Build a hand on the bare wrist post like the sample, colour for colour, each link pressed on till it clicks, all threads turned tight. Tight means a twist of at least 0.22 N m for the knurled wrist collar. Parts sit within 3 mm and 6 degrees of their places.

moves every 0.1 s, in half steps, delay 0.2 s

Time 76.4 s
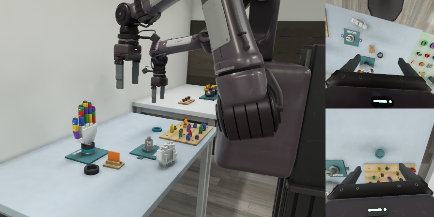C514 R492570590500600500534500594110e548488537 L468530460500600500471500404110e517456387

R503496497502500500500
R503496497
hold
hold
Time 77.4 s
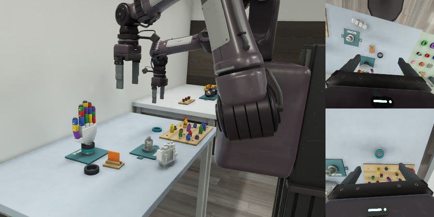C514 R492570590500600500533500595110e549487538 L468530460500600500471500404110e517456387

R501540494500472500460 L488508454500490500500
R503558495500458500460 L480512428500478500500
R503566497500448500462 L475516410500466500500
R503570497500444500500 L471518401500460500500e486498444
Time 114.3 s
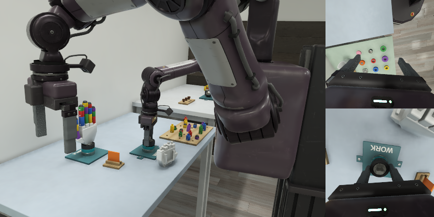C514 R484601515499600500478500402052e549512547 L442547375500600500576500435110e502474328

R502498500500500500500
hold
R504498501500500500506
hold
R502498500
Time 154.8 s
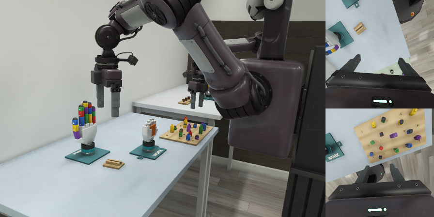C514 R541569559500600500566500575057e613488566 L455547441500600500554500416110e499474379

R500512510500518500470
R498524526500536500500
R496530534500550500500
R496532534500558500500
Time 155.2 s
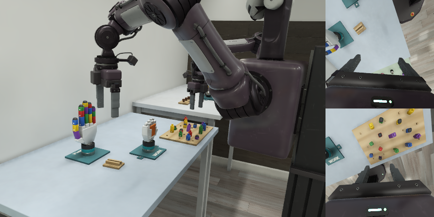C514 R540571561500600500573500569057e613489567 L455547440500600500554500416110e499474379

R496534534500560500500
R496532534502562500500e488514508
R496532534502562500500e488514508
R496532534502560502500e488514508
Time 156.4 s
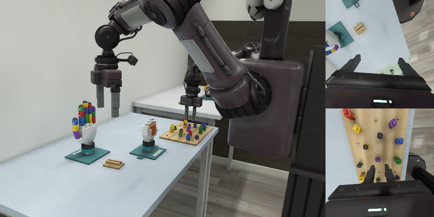C514 R536594585500600500591500459027e606501573 L455547441500600500554500416110e499474379

hold
R502498498
R502502498
R500518498500502500500
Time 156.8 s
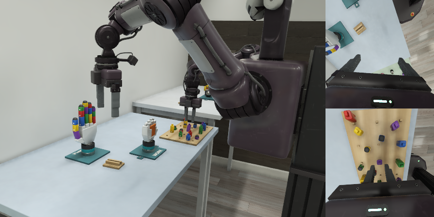C514 R536595587500600500591500459027e605503573 L455547441500600500554500416110e499474379

R500534498500506500500e490522506
R500544500e492530508
R502548498500500500472e490530508
R502534498e495520505
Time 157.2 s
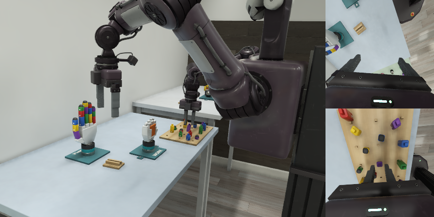C514 R536601587500600500590500457027e605505574 L455547440500600500554500416110e499474379

R502518498e495514503
hold
hold
hold
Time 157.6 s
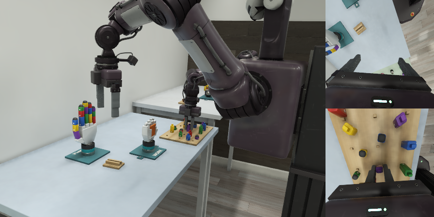C514 R536608587500600500591500458017e604510575 L455547441500600500554500416110e499474379

hold
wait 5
R501478496
R497458493
R486440478
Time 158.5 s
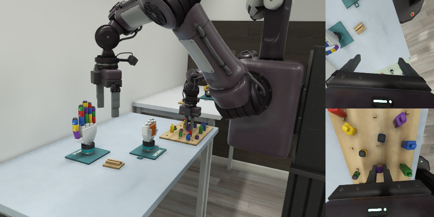C514 R536607587500600500591500458017e604510575 L455547441500600500554500416110e499474379

R472432461
R460436444
R450448433
R445460428500500500500e442470485
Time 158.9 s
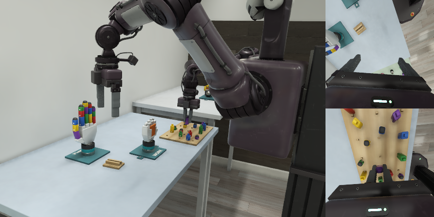C514 R532594581500600500591500458017e604506574 L455547441500600500554500416110e499474379

R443468426e438458476
R442474423e434464473
R442480423e432480474
R442484423e431484472
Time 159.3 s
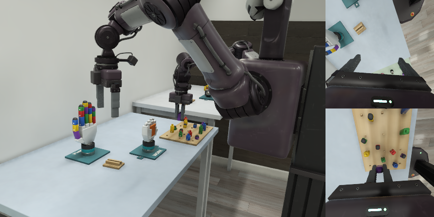C514 R519586565500600500591500458017e593499571 L455547441500600500554500416110e499474379

R442486423e429476461
R440488423e428478455
R442492423e430490455
R445494426
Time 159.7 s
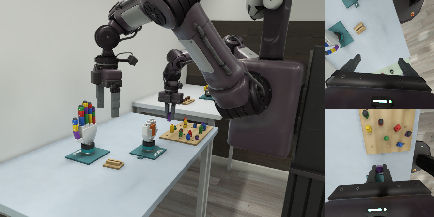C514 R506583548500600500591500458017e578494564 L455547440500600500554500416110e499474379

R448496433
R461498448
R475498466
R491498484
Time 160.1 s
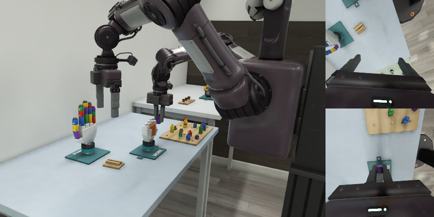C514 R493582532500600500591500458017e564492554 L455547440500600500554500416110e499474379

hold
hold
hold
hold
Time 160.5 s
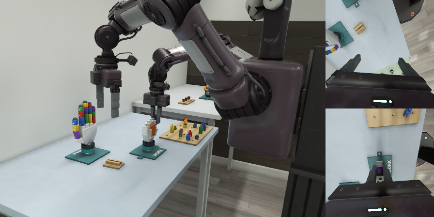C514 R491582529500600500591500458017e560493551 L455547440500600500554500416110e499474379

hold
hold
R503500503
hold
hold
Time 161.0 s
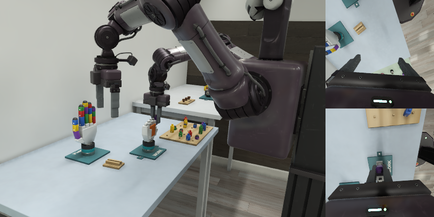C514 R491582529500600500591500458017e560493551 L455547440500600500554500416110e499474379

hold
R504506501
R504512501
R502512500
R502510500
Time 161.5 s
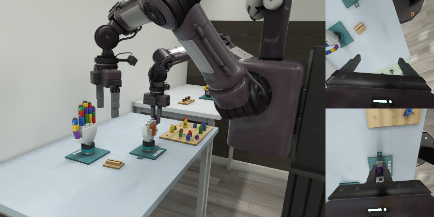C514 R491582529500600500591500458017e560493552 L455547440500600500554500416110e499474379

R502510500
R504508501
R504504501
hold
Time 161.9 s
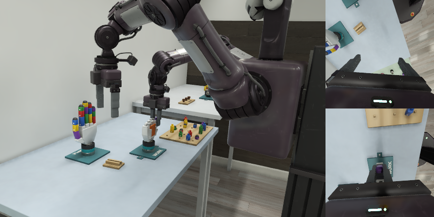C514 R491585529500600500591500458017e560495552 L455547440500600500554500416110e499474379

hold
hold
R502508500
R502516500
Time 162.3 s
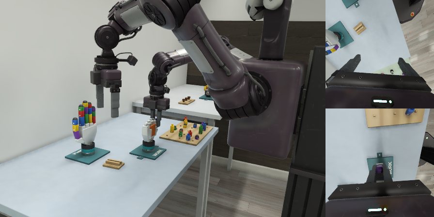C514 R491586529500600500591500458017e560495552 L455547440500600500554500416110e499474379

R502520500
R502526500
hold
hold
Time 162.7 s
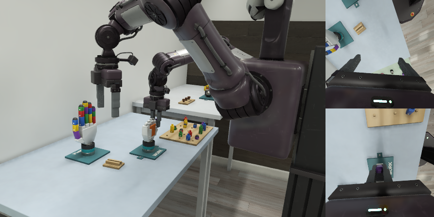C514 R491586529499600500591501457017e559496552 L455547440500600500554500416110e499474379

hold
R502512500500500500510
R502500500
R502498500
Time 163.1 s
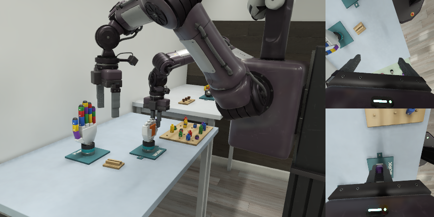C514 R491587529500600500590500457017e559496552 L455547440500600500554500416110e498474379

Re497494495
R502498500
hold
hold
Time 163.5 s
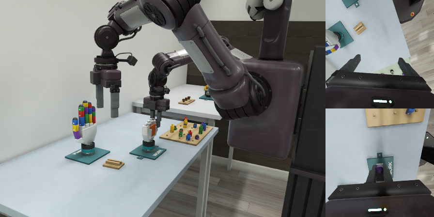C514 R491587529500600500590500457025e559495552 L455547440500600500554500416110e499474379

hold
R503476503
R506452508500500500495
R516438528500508500500e524458493
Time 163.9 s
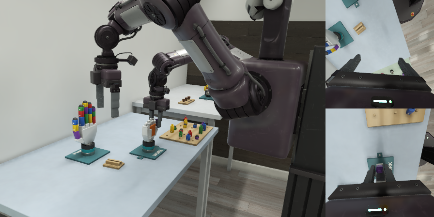C514 R491586529500600500591500458027e559495552 L455547440500600500554500416110e499474379

R527438551500518500500e539456501
R538454574500532500500e547478521
R547478591500544500500e548500533
R549496599500550500500e547510537
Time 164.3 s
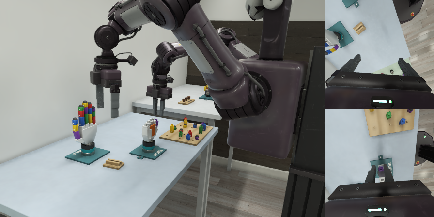C514 R494573537499600500586501449022e566487552 L455547440500600500554500416110e499474379

R549506601500550500500e545516535
R549514599500550500500
R548518595500550500500
R548522597500552500500
